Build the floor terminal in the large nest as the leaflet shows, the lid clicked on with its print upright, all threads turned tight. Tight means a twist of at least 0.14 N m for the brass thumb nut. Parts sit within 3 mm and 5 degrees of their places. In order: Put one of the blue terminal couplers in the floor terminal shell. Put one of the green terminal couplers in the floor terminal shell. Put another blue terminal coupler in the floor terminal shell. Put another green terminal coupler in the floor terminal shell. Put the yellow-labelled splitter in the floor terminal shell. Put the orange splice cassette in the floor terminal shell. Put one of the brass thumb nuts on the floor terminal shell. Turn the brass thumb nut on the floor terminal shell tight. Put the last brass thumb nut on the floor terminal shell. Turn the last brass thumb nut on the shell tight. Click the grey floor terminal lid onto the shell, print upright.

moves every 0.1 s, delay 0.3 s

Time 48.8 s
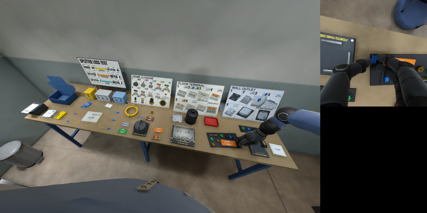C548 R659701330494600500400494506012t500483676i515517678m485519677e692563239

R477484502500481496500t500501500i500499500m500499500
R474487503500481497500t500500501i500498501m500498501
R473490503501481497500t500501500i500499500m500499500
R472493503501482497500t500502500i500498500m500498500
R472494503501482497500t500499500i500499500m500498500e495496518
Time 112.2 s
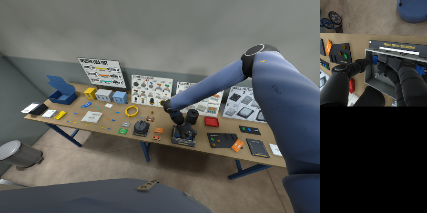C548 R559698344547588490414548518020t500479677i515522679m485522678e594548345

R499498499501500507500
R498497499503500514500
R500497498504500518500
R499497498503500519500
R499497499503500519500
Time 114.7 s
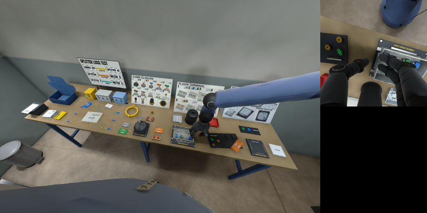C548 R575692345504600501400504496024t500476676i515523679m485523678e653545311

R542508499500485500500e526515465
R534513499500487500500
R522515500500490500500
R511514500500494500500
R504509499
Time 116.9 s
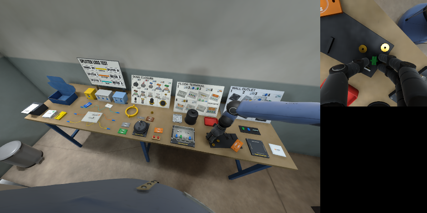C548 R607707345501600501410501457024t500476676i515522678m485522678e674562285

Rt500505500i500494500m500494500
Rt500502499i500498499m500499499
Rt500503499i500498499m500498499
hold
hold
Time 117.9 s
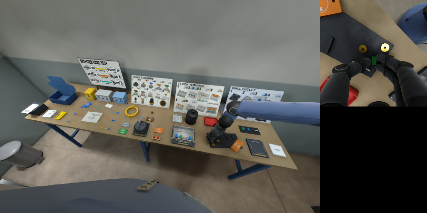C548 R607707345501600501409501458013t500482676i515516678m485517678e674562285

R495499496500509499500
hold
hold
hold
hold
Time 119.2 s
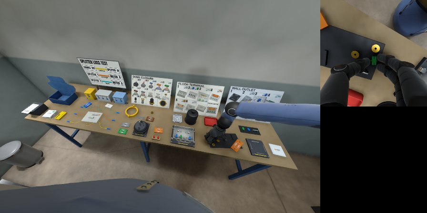C548 R604707342502600500402502478019t500478676i515519678m485520678e674564285

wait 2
R499492499500498500500t500499500i500501500m500501500
R499486499500494500500e503490497
R499488499500489500500e501491499
R498494499500484501500e500493500
R499498499499481501500e500497500
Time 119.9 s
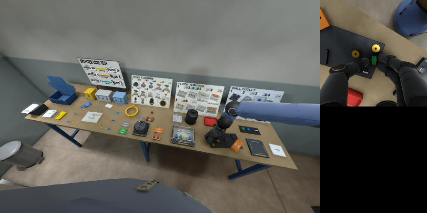C548 R604705342501600500403501476024t500476676i515522678m485522678e674564284

R499498500499481500500
R499498500500481500500
R498499500500481501500
R499498499500481501500
R499498499500481500500e499494502
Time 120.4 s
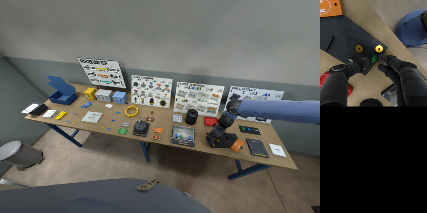C548 R604702342501600500415500447024t500476676i515523678m485523678e674559285

R499498499500481500500
R498498500499481500500
R499498500499482500500
R499498500500482500500
R498499499500481500500
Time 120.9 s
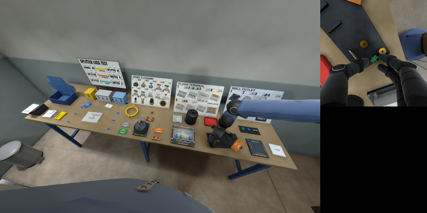C548 R604703342500600500439500421024t500476676i515523678m485523678e674557286

R498499498499481500500e504512494
R499498499499481500500
R499498499499481500500
R498498500500481500500
R498499499500481500500
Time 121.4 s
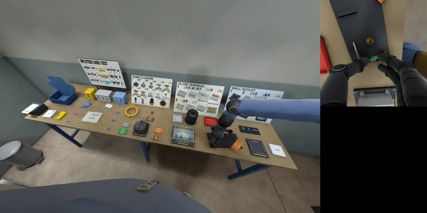C548 R604702342500600498470498404024t500476676i515523678m485523678e674557286

R499498499499481500500
R499497499499482500500e498493504
R499498500500481500500
R498498500500481500500
R498498499499481500500
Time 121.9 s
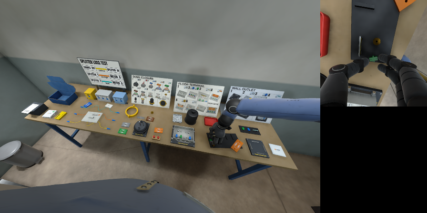C548 R604702342500600497506497400024t500476676i515523678m485523678e673557287

R498498499499481500500
R498498500500481500500
R499498500500481500500
R499498499499482499500e504512495
R499499499499481499500
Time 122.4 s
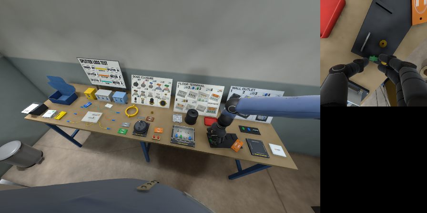C548 R603702342501600497541497409024t500476676i515523678m485523678e671554289

R499499499500481500500
R498498500500481500500
R498498499500481499500
R498498499500481499500
R498498499499482500500e504511494
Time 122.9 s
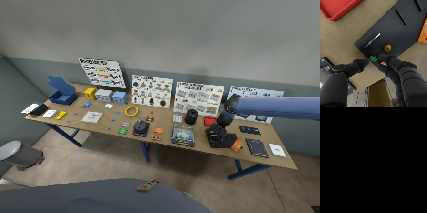C548 R603702342503600497570496429024t500476676i515523678m485523678e671556289

R498498499499482500500
R500499498500481499500
R499499500500481499500
R498498499500481500500
R498498499500481500500
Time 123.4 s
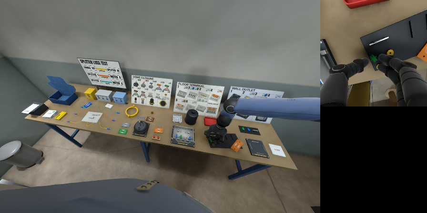C548 R603702342504600498590495457024t500476676i515523678m485523678e671558289

R498498499500481499500
R498498499500481499500
R499498499500481499500e500495502
R499498499500482500500
R498498499500482500500
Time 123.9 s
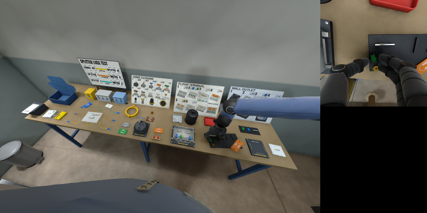C548 R603702342506600500599494492024t500476676i515523678m485523678e671556290

R498498499500483499500
R499499499500489499500
hold
hold
hold
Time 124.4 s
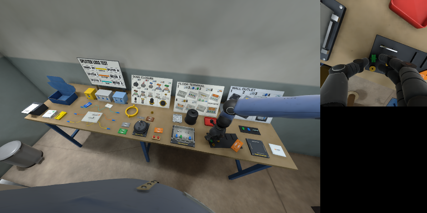C548 R603701341507600502597493525024t500476676i515523678m485523678e670553291

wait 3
R498507499
R498514498
R498515498
R499511499500500501500
R499505499e499502500
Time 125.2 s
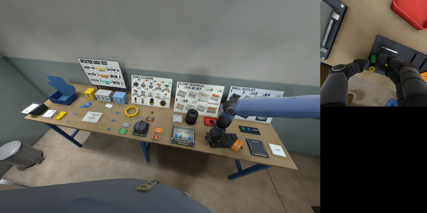C548 R603702341507600502596493526024t500476676i515523678m485523678e670554291

R499500499e500498500
Ri500501501m500501501e500502499
hold
hold
Rt500504500i500497500m500497500
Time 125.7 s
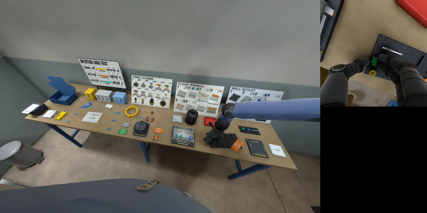C548 R603708341506600502596493526024t500476676i515522677m485522677e669557292

Rt500505500i500496500m500496500
Rm500496500
Rt500505500i500496500m500495500
Ri500496500m500495500
Ri500495500m500495500
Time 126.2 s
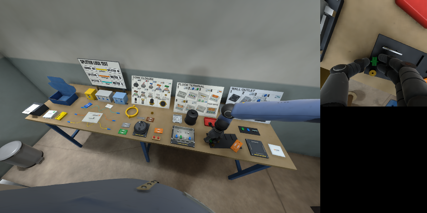C548 R603709341507600502596493526020t500479676i515521678m485521678e669558292

Rt500501500i500498500m500498500
Rt500502499i500498499m500497499
hold
Rt500503499i500497499m500496499
hold
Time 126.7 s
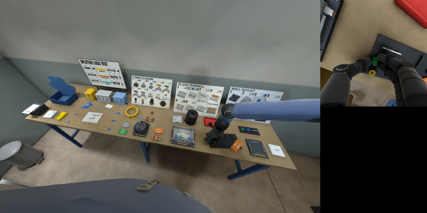C548 R603709341507600502596493526015t500483677i515520679m485520679e669558292

hold
R498500499
R498498499
R498494499
R498490499
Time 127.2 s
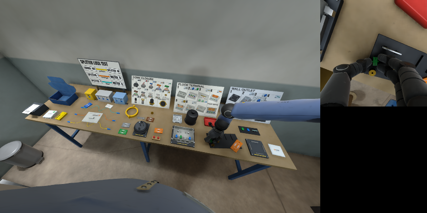C548 R603709341507600502596493526014t500484676i515521678m485521678e669558292

R498485500500501500500
R496481500500503501500
R487476500500506502500
R477473501499508503500
R463476503499510503500
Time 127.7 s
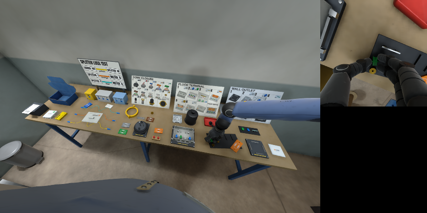C548 R603705341506600502597494525014t500483676i515520678m485519678e670556291

R452483505499512504500
R447491505499512505500e482505524
R447496504500512505500
R446499504500512505500
R447501503500512505500
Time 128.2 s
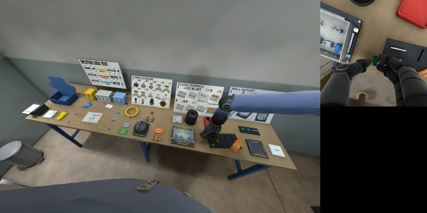C548 R588694343501600501600499509014t500483676i515520678m485519678e667553296

R451504503501511504500e480514521
R458506503501510504500
R469509502501507503500
R481511501501504502500
R491507500
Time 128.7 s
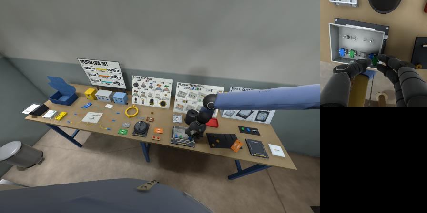C548 R561694345493600501599507487014t500483676i515520678m485519678e655559309

R497502499
hold
hold
hold
hold
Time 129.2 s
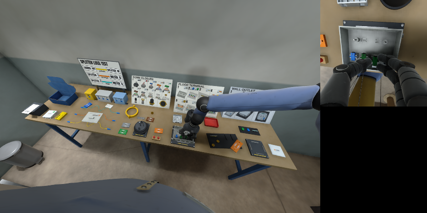C548 R551698346490599503597511480014t500483676i515520678m485519678e651564313

hold
R500503500500501504500
R501507500501502508500
R501507499501501506500
R500505498
hold
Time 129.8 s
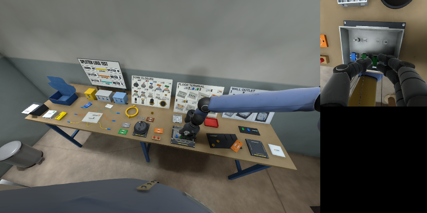C548 R552700346486599503597514479014t500483676i515520678m485519678e653565311

hold
hold
hold
hold
hold
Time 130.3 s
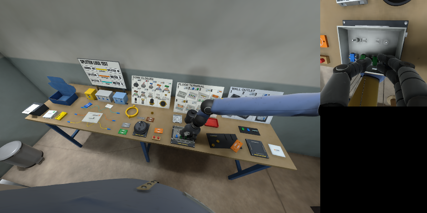C548 R552702346482598504596518479014t500483677i515519678m485519678e656568307

Rt500501500i500499500m500499500
Rt500501500i500501500m500500501
Rt500499500i500502500m500502500
Rt500497500i500503500m500503500
Ri500503500m500503500
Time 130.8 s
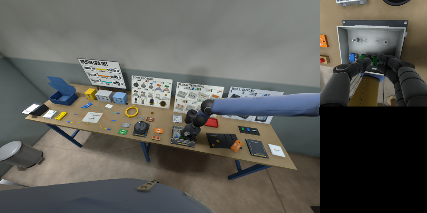C548 R552702346482598504596518479014t500483677i515519678m485519679e656568307

Ri500503500m500503500
Rt500497500i500503500m500503500
Rt500499500i500503501m500503500
Ri500504501m500503500
Rm500503500
hold
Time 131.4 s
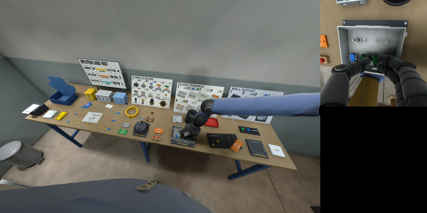C548 R552702346482598504596518479020t500479677i515521677m485521678e656568307

Ri500504501m500503501
Rm500503501
R502497499499500497500i500504501
R507493498498500492500i500504501m500503501
R508493498498500490500i500505501
R505497499499500492500t500499500i500503501
R502501499t500498500i500497500m500498500
R501504499i500495500m500497500
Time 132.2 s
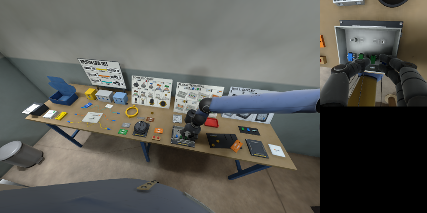C548 R554700346489599502597511479023t500479677i515525678m485524678e654566310

R500504499
Ri500498500m500498500
hold
hold
Rm500501501
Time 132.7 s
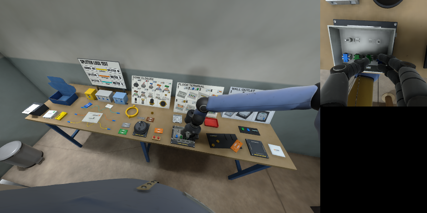C548 R556701345495600501598506479021t500477677i515521678m485521678e650564314

hold
Ri500502501m500502501
Rm500503501
hold
Ri500503501
Rm500504502
hold
Ri500503502
Rm500504502
Ri500504502
Rm500504502
Ri500504501m500505502
hold
Ri500504501
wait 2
Ri500504501
Rm500505501
hold
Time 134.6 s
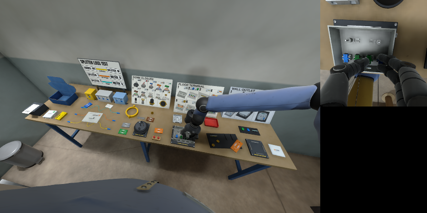C548 R556701345495600501598505479022t500477677i515521678m485522678e650564314

Rm500505501
hold
hold
hold
hold
Ri500503502
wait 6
Ri500503501
hold
Rm500503502
hold
Ri500503500m500503501
hold
R499500499t500505500i500497500m500496500
R501492499500502500500t500503499i500498499m500497499
R504483499500506500500t500509497i500493498m500492498
R513481501500512500500t500515494i500487496m500487496
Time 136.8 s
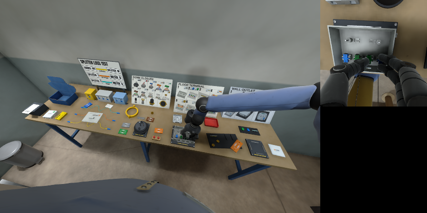C548 R556701345495600501598505479022t500477677i515521678m485522678e650564314

R523486502500517500500t500517493i500485495m500486495e519490482
R527492502500519500500t500496502i500503501m500502501
R528495503500519500500t500489505i500507503
R528497503500519499500t500489505m500508503
R529497503499519499500i500503502
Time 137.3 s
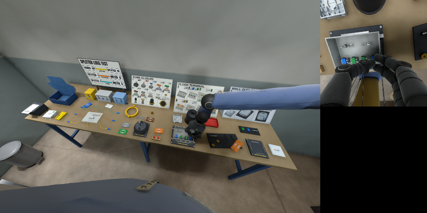C548 R564694346495600502592505460000t500494671i515508674m485508674e655559309

R528497503499519499500
R528498503500519499500
R529499503500519499500
R529499503500519499500e514500481
R528499503500519499500e513498482
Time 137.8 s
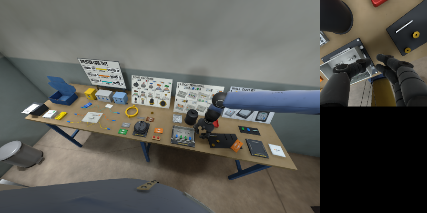C548 R579692348497600502572504430011t500483676i515517678m485516678e664559299

R529500503500519499500e512500482
R528502503500519499500e512503483
R529502503500519499500e511504483
R529502503500519500500e511504483
R528502504500519500500
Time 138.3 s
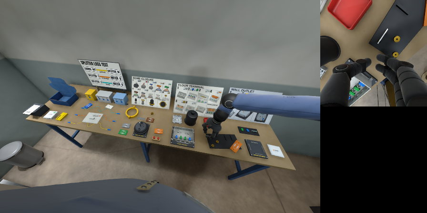C548 R596695350498600503543503410012t500482676i515517678m485516678e671561289

R526509502499519499500
R525509503499519499500
R518515501500514500500
R511516501500510500500
R504511500500505499500
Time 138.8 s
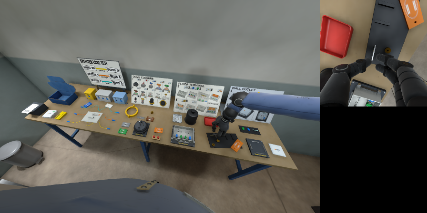C548 R611695352500600502508502400012t500482676i515517678m485516678e676559281

hold
hold
hold
hold
hold
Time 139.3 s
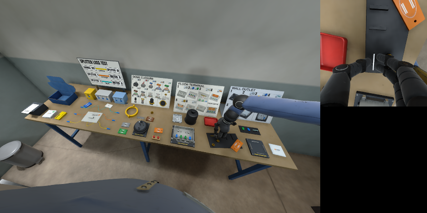C548 R616701352500600502496502400012t500482676i515517678m485516678e677564279

hold
R499506499
R499514499
R499515499
R499510500
R498504500
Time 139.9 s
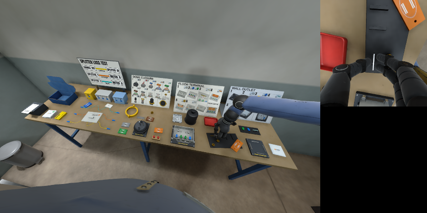C548 R616702352500600502496502400012t500482676i515517678m485516678e677564279

R498501499
hold
hold
Rt500505500i500495500m500496500
hold
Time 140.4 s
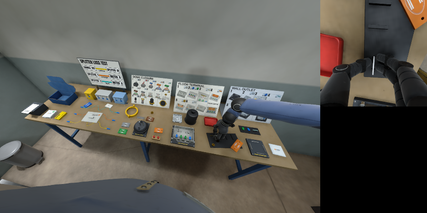C548 R616707352500600502496502400012t500482676i515516678m485516678e676567280

Rt500505500m500496500
Rt500505500i500494500m500496500
Rt500505500m500496500
Rt500502500i500493499m500499500
Rt500500499i500493499m500501500
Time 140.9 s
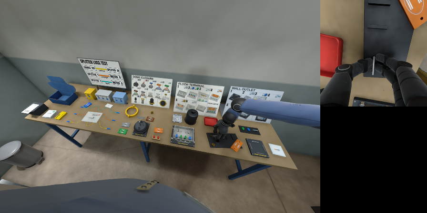C548 R616707352500600501496502400004t500487677i515515678m485513678e676567281

Rt500504498i500496498m500497499
Rm500496499
Rt500505499
hold
hold
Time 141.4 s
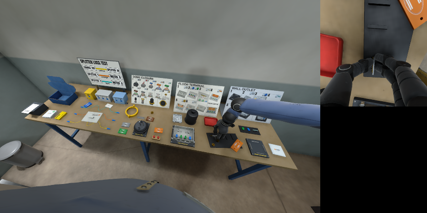C548 R616707352500600501496501400001t500489677i515513679m485512678e676567281

hold
R499500501
R499500502
hold
hold
hold
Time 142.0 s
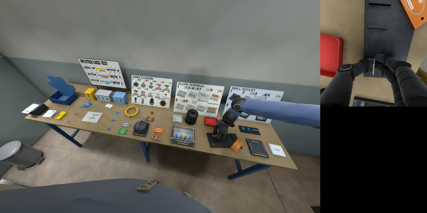C548 R616707353500600502496502400000t500490677i515513678m485513679e676567280

R499499502
R499499503
hold
hold
hold
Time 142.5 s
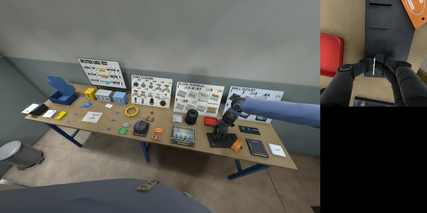C548 R616707353500600501496501400000t500490677i515513678m485513679e676567281

R499498500
R499496500
R499493500
R498490500m500494498
R497485500501501500500
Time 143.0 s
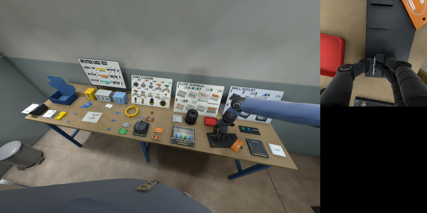C548 R616707354500600502496502400000t500490677i515513678m485513679e676567281

R494480499
R485476500501502499500
R473476502502502497500e493489514
R459480503502502497500e485493525
R450485504502503497500e478498533
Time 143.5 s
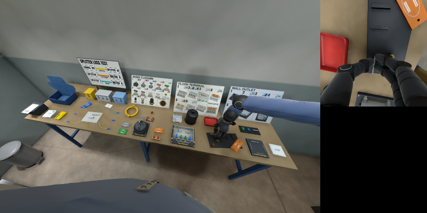C548 R615701354500600503495503400000t500490677i515513678m485511678e677564279

R446491504502504497500e474502537
R445496504503503497500e470505539
R445498503503503497500e467505540
R445499504503503497500
R445501504502503496500
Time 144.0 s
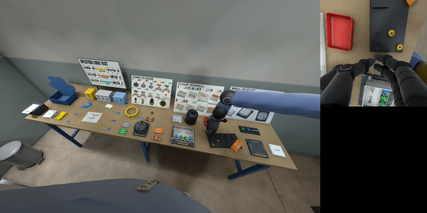C548 R594693356505600507490507401000t500490677i515513678m485511678e668562294

R445504504502503496500e456508542
R450507504503503497500e454497540
R459511502503503497500e456494535
R472514501e469504522
R484515500e485512509
